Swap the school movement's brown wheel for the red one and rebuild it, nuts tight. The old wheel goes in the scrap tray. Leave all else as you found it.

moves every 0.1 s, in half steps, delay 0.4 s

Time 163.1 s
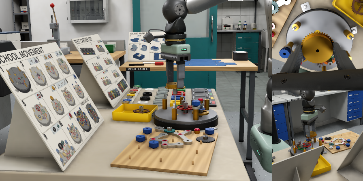C511 R529553540500600500461500592055e613473566

R500534500
R500528500
R500518500
R501510498
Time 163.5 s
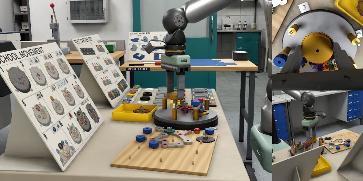C511 R529562540500600500461500592055e611474564

R500504500
hold
hold
R500502500500500500512
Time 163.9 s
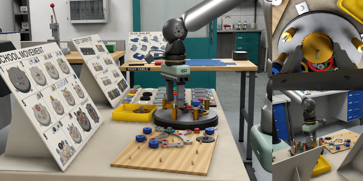C511 R529569540500600500461500592055e610475561

hold
hold
hold
R502490501
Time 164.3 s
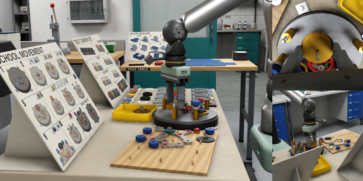C511 R529569540500600500461500592055e610475560

R502474501
R500460500500498500500
R497450496500494500500
R493454483500488500460
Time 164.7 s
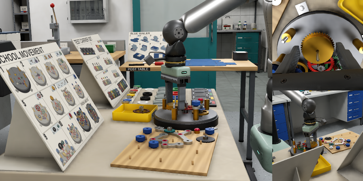C511 R529569540500600500461500592067e610475560

R487470460500482500500
R477490434500478500500
R471504416500476500500
R467514407500476500500
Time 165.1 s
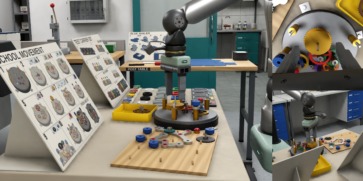C511 R529560539500600500458500591064e611474563

R466522404500478500500e461538431
R467532407500478500500e461544431
R469540408500478500500
R471548420500478500500
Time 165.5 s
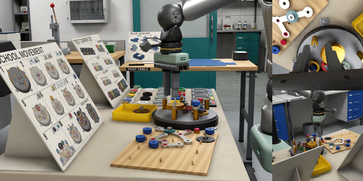C511 R524558524500600500443500582027e607477556

R478554437499478502500
R485552459497482501500
R493540478497486501500
R497526492499492502500
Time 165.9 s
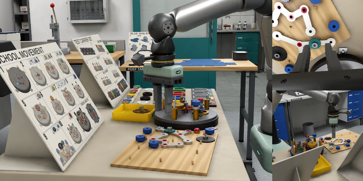C511 R517566503501600501430500571027e598486541

hold
hold
hold
R497502501
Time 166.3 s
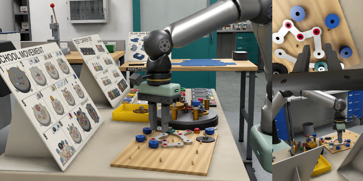C511 R514576495500600500421500562027e592493535

R496506503
R497512501
R500516500
R500514500
R499510502
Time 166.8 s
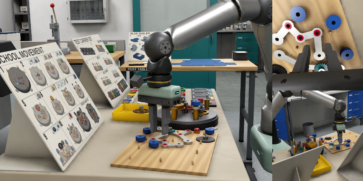C511 R514577495500600500421500561027e592493534

R499506502
R500504500
hold
R500502500500500500473
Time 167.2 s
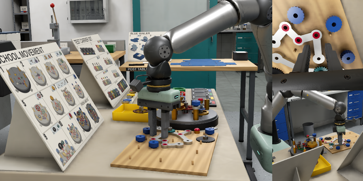C511 R514580495500600500421500561027e591494534

hold
hold
hold
hold
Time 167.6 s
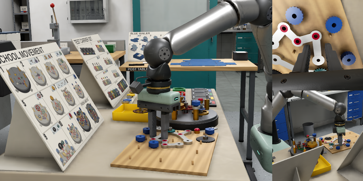C511 R514581495500600500421500561027e591494534

hold
R500482500
R500462500500498500500
R501448503500494500500
R503446511500490500500
R514448534498482499500e521470529
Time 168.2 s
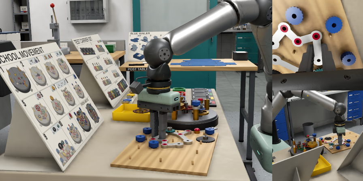C511 R514581495500600500421500561013e591494534

R524454559498476499500
R531460581500476500500
R535466594501476498500
R538472601501478498500
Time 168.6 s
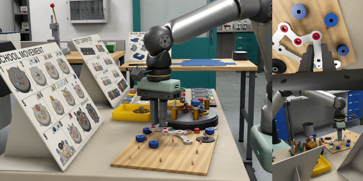C511 R514573496500600500419499559013e593492537

R538478601500480500500
R538482601500480500500
R540484601501480498500
R538488601501480498500
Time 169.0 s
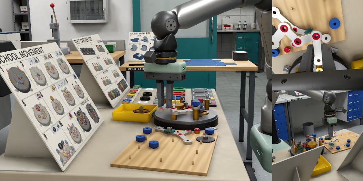C511 R519563510499600500410500544013e600481549

R538494601500478500500
R535504594500476500500
R531510581501476498500
R519518555501478498500
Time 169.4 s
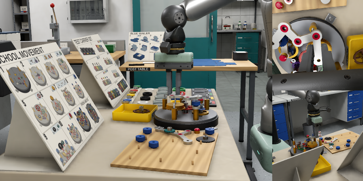C511 R529558536500600500404500527013e610473566

R511520531500482500500
R505512512500490500500
hold
hold
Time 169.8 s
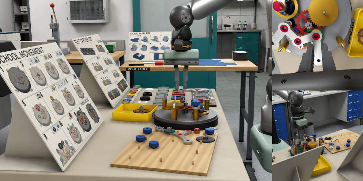C511 R536559556500600500400500509013e619470578

R500512500
R500524500
R498522499
R501516498
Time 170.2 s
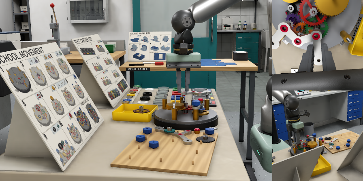C511 R537562560500600500400500501013e620470580

hold
R500502500
hold
hold
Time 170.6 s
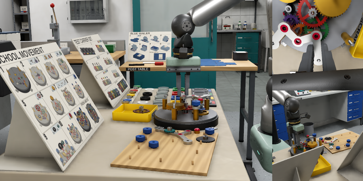C511 R537566560500600500400500501013e618470579

R500502500500500500514
hold
hold
hold
R500490500
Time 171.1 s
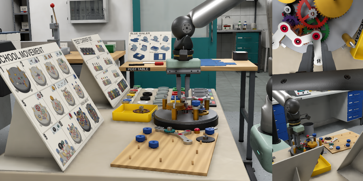C511 R537567560500600500400500501014e618470578

R500476500
R499468493500498500500
R498468479500494500500
R494472454500490500500
R492480428501490498500
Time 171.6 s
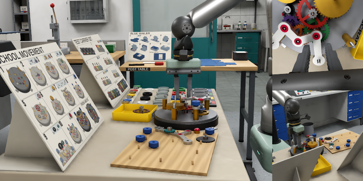C511 R537566560500600500400500501027e618470578

R488492409501490498500
R488500401500492500500e476510450
R488504401499492502500
R488510400500492500500
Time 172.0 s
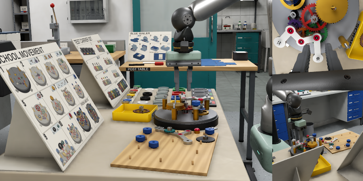C511 R537559555500600500400500497027e619470579

R488514401500492500500
R488518400499492502500
R489522402499492502500
R488530404498492499500
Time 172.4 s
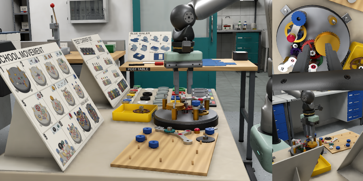C511 R534558534500600500401500490027e614472568

R490536414498492499500e474530437
R492540428499490502500
R493538447499492502500
R496534473498494499500
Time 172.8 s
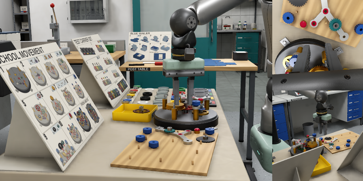C511 R532562512500600501401500484027e607477555

R498522490
R499510497500498500500
hold
hold
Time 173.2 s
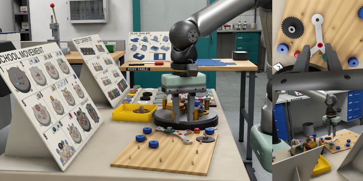C511 R531570497500600501403500478027e602483544

hold
R500502500
R500506500
R500518500
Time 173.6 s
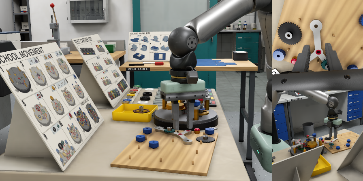C511 R530574494500600500403500475027e600485542

R500528500
R498528499
R500520500
R500512500
R500506500
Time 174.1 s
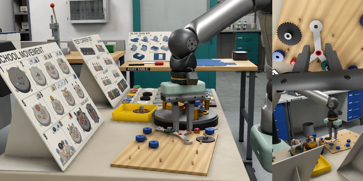C511 R530575494500600500403500476027e600485542

R500504500
hold
hold
R500500500500500500473
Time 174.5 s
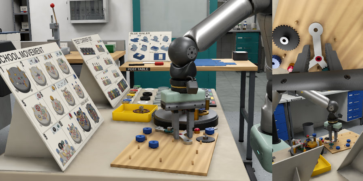C511 R530580494500600500403500476027e599486541

hold
hold
hold
hold
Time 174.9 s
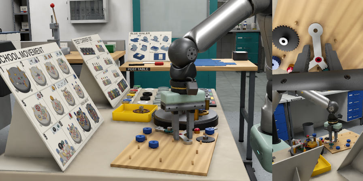C511 R530581494500600500403500476027e599486540

hold
R500486500
R499468502500502500500
R498446513499508502500
R499430524499514502500
R500426545500516500500
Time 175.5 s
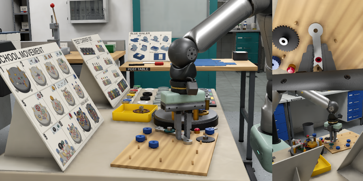C511 R530581494500600500403500476013e599486540

R498434564501518498500
R497446580502518501500e526476542
R496458586502516501500
R497470589500516500500
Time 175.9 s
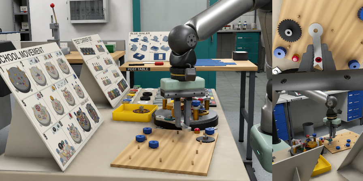C511 R530570497500600499402500481013e601483545

R497480593501518498500
R500490583501518498500
R497502568502518501500
R497510546502516501500
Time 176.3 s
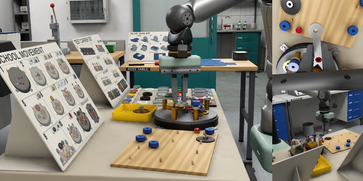C511 R529558513500600500400499494013e607477555

R499514524500514500500
R501510512
R500502504502502501500
hold
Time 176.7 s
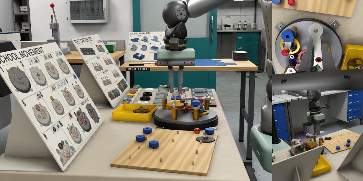C511 R529556530500600499400500507013e610474564

hold
R501508498
R501516498
R500522500
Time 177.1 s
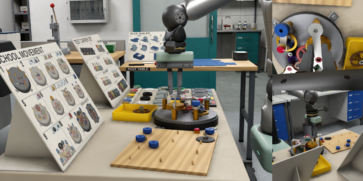C511 R528558535500600500401500515013e610474565

R500522500
R500522500
R500520500
R500516500
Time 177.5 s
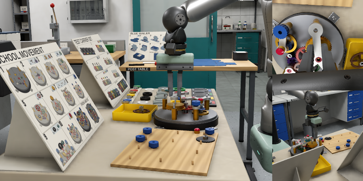C511 R528560535500600500401500515013e610474564

R500510500
hold
R500500500
hold
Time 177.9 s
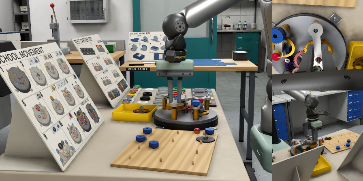C511 R528565535500600500401500515013e608475563

hold
R500502500500500500514
hold
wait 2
R500492500500502500500
